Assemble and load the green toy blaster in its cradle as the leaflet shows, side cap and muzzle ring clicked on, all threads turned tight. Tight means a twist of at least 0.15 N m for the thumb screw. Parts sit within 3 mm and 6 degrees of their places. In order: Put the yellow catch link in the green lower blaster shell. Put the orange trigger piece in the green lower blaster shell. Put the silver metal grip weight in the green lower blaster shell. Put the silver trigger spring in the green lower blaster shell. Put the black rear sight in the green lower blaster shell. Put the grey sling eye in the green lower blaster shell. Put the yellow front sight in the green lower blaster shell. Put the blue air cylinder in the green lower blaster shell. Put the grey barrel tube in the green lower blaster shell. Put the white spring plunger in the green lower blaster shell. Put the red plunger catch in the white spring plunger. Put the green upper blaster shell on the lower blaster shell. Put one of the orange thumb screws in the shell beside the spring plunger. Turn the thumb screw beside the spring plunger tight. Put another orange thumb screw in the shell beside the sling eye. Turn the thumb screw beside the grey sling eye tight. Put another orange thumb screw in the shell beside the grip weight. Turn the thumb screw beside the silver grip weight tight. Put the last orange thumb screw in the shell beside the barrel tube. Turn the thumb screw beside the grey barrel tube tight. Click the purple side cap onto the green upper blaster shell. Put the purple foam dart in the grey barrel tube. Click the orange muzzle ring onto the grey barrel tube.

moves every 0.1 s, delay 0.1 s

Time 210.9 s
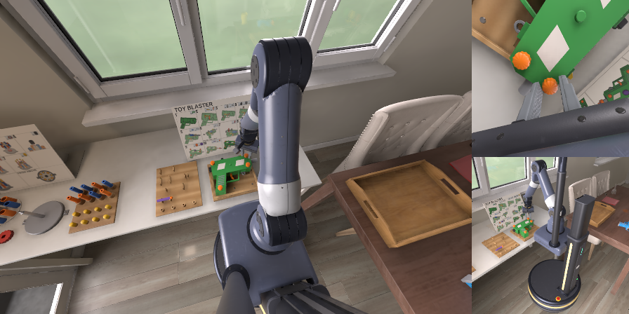C558 R517681357500600500402500521023e524546321 E487558

hold
hold
hold
hold
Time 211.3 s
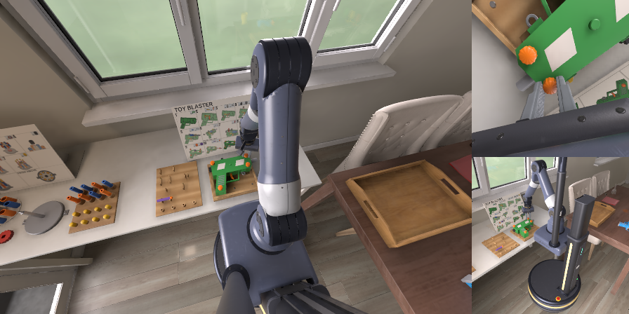C558 R517681357500600500401500517021e524546321 E487558

R500500499500525500500
R500500499500550501500
R500500499500559501500
R500500500500560501500
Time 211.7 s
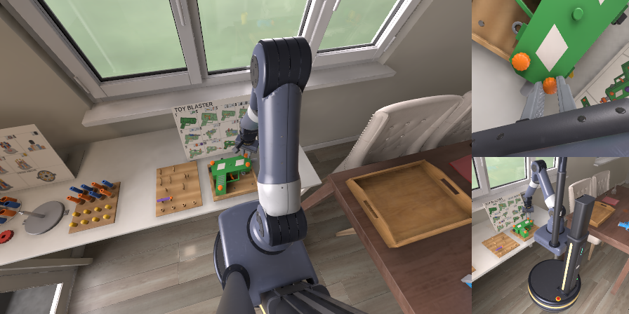C558 R517681357500600500414500551021e524546321 E487558

R500500500500560501500
R500499499500559501500
R500499499500560501500
R500499500501559501500
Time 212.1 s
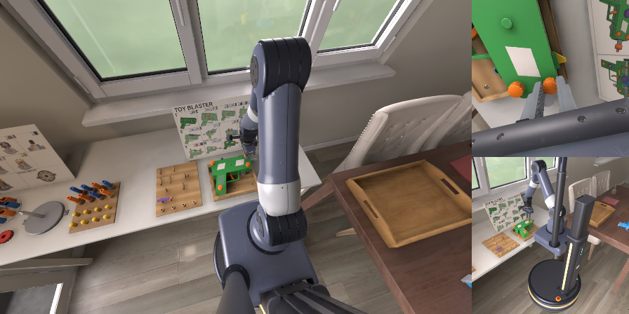C558 R517681357500600500486500599021e524546321 E487558

R501500500501560501500
R501499499500559501500
R501499499500560501500
R500499499500559500500
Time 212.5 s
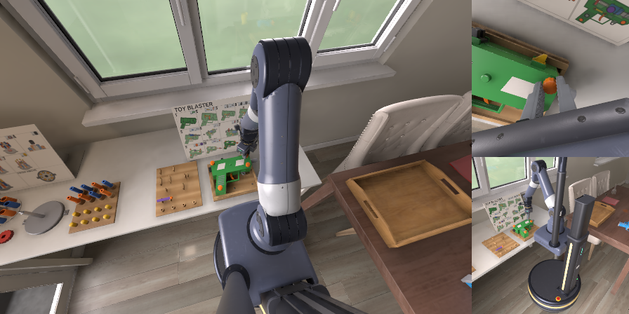C558 R517681358500600500569500572021e524546321 E487558

R500499499500561501500
R500499499500560501500
R501499499500561501500
R500499499500559501500
